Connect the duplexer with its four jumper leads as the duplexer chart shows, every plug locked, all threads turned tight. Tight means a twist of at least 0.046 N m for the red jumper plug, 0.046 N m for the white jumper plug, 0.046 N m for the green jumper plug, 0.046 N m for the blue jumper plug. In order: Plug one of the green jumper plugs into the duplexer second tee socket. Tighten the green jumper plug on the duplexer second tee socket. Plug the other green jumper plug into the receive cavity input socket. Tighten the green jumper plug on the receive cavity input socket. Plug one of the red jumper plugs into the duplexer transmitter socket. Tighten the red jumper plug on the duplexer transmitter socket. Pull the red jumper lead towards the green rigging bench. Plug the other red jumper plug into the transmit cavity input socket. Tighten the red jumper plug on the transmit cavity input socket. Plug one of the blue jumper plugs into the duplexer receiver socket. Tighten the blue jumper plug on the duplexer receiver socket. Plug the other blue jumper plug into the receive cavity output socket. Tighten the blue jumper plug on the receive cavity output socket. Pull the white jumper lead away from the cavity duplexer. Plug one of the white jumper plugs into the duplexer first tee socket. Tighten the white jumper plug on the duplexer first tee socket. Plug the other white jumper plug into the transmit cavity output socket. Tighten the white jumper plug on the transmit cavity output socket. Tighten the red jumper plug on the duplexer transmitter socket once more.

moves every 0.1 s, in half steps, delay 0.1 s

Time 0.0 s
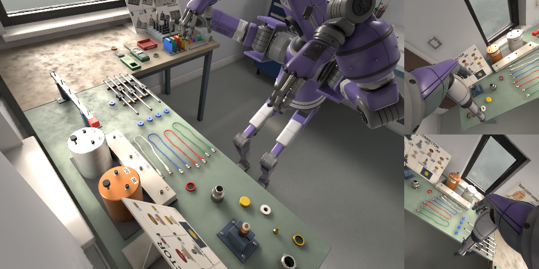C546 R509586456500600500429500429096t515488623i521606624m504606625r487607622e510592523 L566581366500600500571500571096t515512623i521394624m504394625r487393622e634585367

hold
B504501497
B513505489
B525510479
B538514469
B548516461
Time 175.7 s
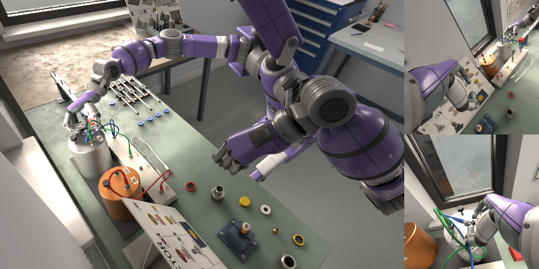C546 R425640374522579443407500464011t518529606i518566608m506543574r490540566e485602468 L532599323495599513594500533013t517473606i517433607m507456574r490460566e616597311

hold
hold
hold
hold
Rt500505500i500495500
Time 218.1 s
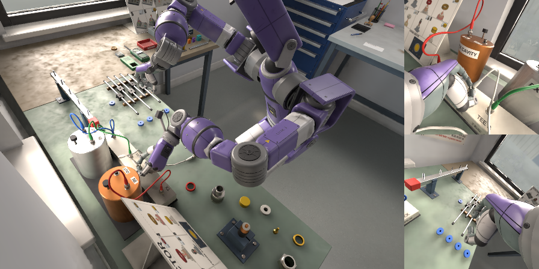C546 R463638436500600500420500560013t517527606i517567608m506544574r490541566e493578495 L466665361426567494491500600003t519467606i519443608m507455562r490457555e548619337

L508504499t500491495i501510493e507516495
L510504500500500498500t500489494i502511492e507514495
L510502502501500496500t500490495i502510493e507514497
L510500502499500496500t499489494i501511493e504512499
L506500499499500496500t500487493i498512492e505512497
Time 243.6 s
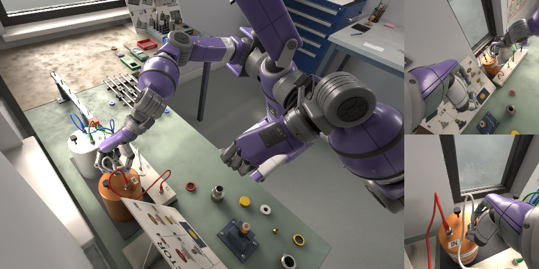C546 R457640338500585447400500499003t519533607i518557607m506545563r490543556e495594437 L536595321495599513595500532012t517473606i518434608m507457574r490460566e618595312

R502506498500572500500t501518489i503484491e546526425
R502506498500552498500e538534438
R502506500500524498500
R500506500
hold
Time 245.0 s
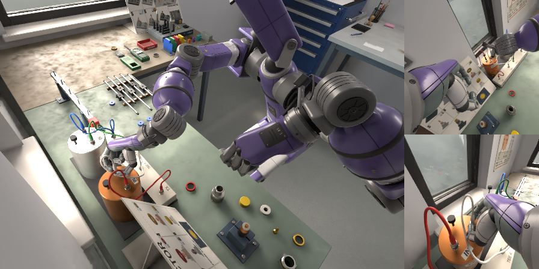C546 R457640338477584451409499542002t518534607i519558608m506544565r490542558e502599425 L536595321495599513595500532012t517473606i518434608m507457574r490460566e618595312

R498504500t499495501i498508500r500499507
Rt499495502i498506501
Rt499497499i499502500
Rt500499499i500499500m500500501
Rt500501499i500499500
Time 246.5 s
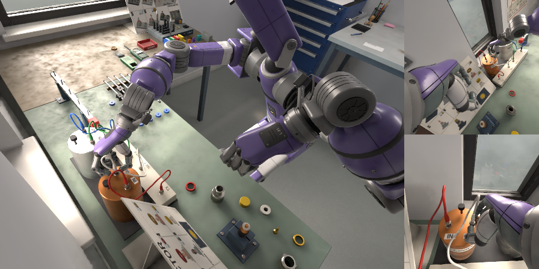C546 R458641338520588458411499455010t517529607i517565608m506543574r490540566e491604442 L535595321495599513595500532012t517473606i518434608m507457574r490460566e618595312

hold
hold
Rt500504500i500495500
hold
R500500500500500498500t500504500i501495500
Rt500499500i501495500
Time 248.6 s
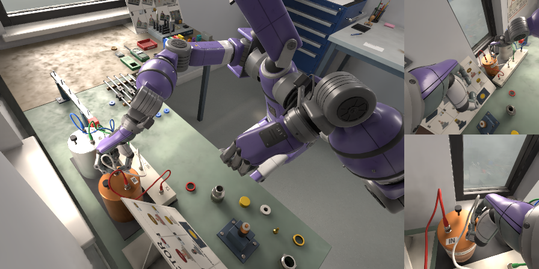C546 R457640338505588453401499488002t517533606i518558608m507544564r490542557e493600439 L536595321495599513595500532012t517473606i518434608m507457574r490460566e618595312

R502506498502564500500
R502506498500564500500t503517490i504483489m500501499r500501499
R500506498500564498500
R500506500502552498500
R500506500502528500500
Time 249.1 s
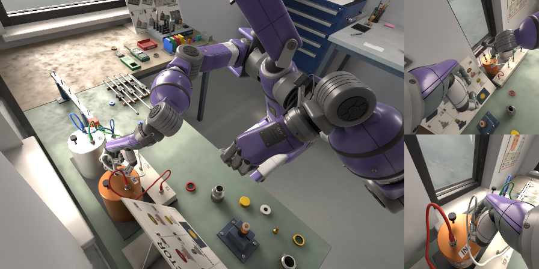C546 R457640338482588456408500539002t514534605i518558609m507545563r490543556e502599425 L536595321495599513595500532012t517473606i518434608m507457574r490460566e618595312

hold
hold
hold
R500500500500500500500
hold
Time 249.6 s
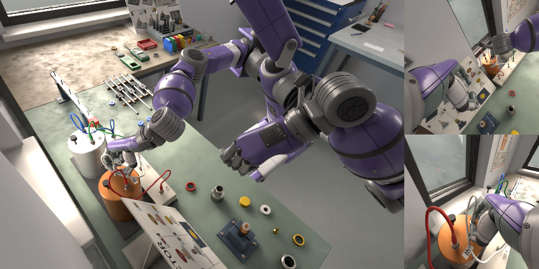C546 R457640338478588458411499545002t513535605i518558609m507545563r490543556e506599421 L536595321495599513595500532012t517473606i518434608m507457574r490460566e618595312

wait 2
R498502500t506515492i504483489
R498504500t505509496i502490493m500499503r500499503
R498506500500502500500t504499499i500501497m500499506r500497506
Rt504494502i499508499m500498509r500498506
Rt504492502i499509499m500499508r500499506
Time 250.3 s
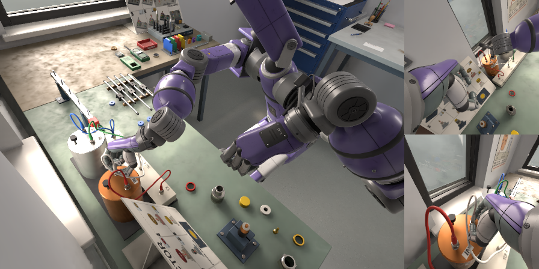C546 R457641338478588458411499545003t516533605i518560607m507543568r490540561e506599421 L536595321495599513595500532012t517473606i518434608m507457574r490460566e618595312

Rt503492503i499508500m500500505r500500505
R500500500t501496500i500503500m500501503
Ri500500501
Ri500499500
Ri500499500
Rt499501500
hold
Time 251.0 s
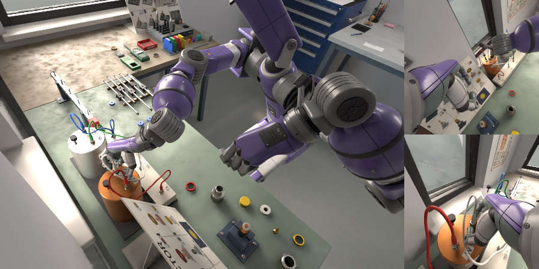C546 R457641338478588458411500545013t517527606i517567608m507544574r490540566e506600421 L536595321495599513595500532012t517473606i518434608m507457574r490460566e618595312

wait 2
R504490509 Lt500499500
R509480518
R513474529502498498500
R516470535502494498500
R516466548505490497500
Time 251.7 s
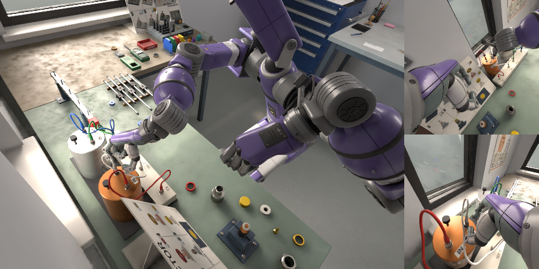C546 R460636344479588458410499543013t517527606i517567608m507544574r490540566e500595428 L536595321495599513595500532012t518472606i518434608m507457574r490460566e618595312

R515462562507486497500 L499506504500496500500
R510462575509484496500 L490528519506480503500
R506462587511484496500 L480554533511462504500
R503466592511484496500 L472572542515452509500
R501466596511482496500 L469584549516446511500
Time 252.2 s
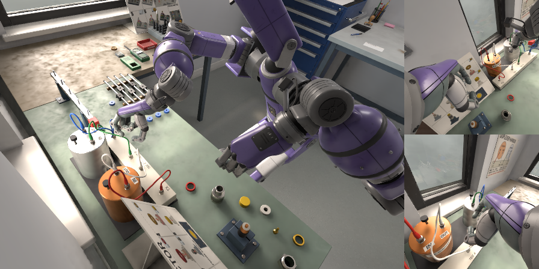C546 R463626362486592462405499532013t517527606i517567608m507544574r490540566e492589445 L532603326490598517586500551012t518472606i518434608m507457574r490460566e619597312

R499466595511482496500 L468584551516444513500
R498466599511482496500 L466586551514442515500
R499464602513480496500 L465588546513440517500e450508493
R499464602513480496500 L464586540511442518500e432506493
R499464602513482498500 L459588535509442520500e409516495
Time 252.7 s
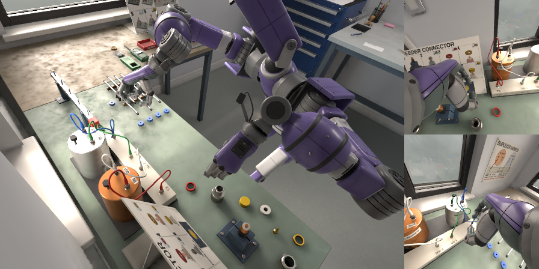C546 R464617390495595470401499515013t517527606i517567608m507544574r490540566e488584472 L522627339467592518548500588012t518472606i518434608m507457574r490460566e613600311

R499464602513482498500 L454590526506444521500e394526503
R499464606513480498500 L448592515504444521500
R498462608513480498500 L444590506504444521500
R499466604513482498500 L445586500501450518500
R499466595510482500500 L444578496497460516500e415552531
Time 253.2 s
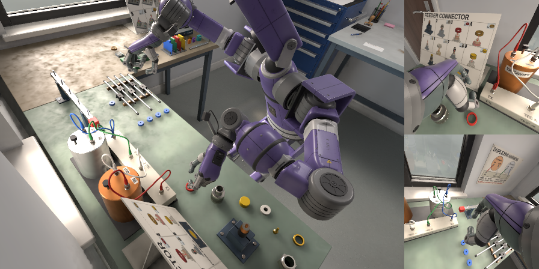C546 R465606422500598481400499495013t517527606i517567608m507544574r490540566e494584504 L506654343443582497494500600012t518472606i518434608m507457574r490460566e580613315

R500472579510484502500 L443564491498474512500e438536527
R501478561508488501500 L443552489499486506500
R500488533504494499500 L449536489500494502500
L457524488
L465514489
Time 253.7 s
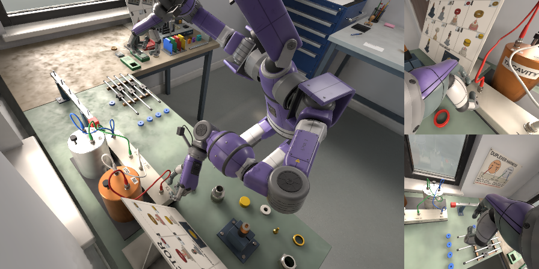C546 R465602435502599486401500486013t517527606i517567608m507544574r490540566e499586514 L492666341440579488480500598012t518472606i518434608m507457574r490460566e568620321

R500500498 L473510493
L482506497
L490502498
L494500497
hold
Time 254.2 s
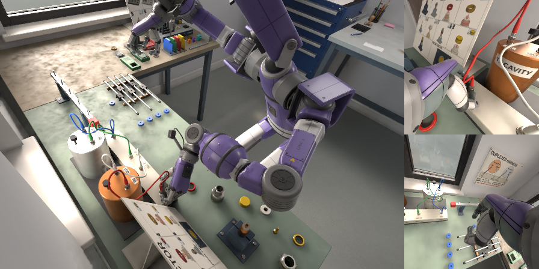C546 R465601435502599486401500486013t517527606i517567608m507544574r490540566e499586514 L488668340440579488481500598012t518472606i518434608m507457574r490460566e566621322

R500500500
Lt500500501
hold
Lt500501501
Lt500498500i500503500
Lt500495499i500505500
L498502500
Li500505500
Lt500498500i501505500
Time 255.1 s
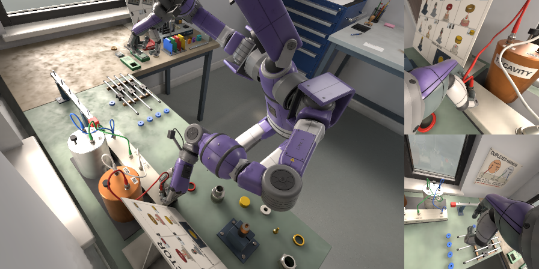C546 R465601435502599486401500486013t517527606i517567608m507544574r490540566e499586514 L487668340440579488481500598005t518468606i518439608m507457574r490460566e566621322

Lt500501500i501505500
Lt500502500i500501500
Lt501494497i501507496m500500499r500500499
Lt501487494i502512493m500500497r500500497
Lt502483491i503516490
Lt502484492m500500497r500500497
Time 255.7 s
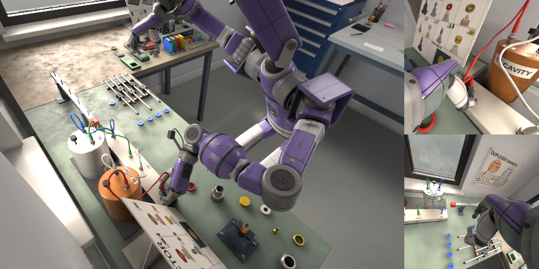C546 R465601435502599486401500486013t517527606i517567608m507544574r490540566e499586514 L487668340440579488481500598002t518467606i518442608m507457572r490460564e566621322

Lm500500497r500500497
Lt501484491i502517490m500500497
Li502517490m500500497r500499497
Lt501484491m500500497r500499497
hold
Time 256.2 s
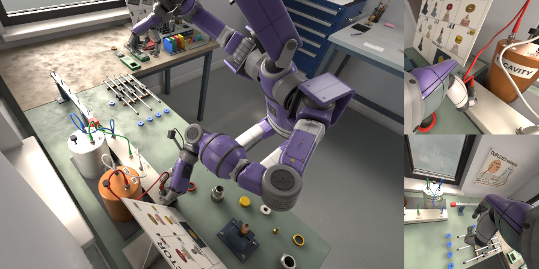C546 R465601435502599486401500486013t517527606i517567608m507544574r490540566e499586514 L487668340440579488481500598002t518466606i519442608m507457568r490459560e566621322

L498502500500502500500t502483491m500500497r500499497e500492498
L498502500500520500500e521488486
L498502498500538500500
L498502498500546500500m500499498r500499499
L496502497502546500500
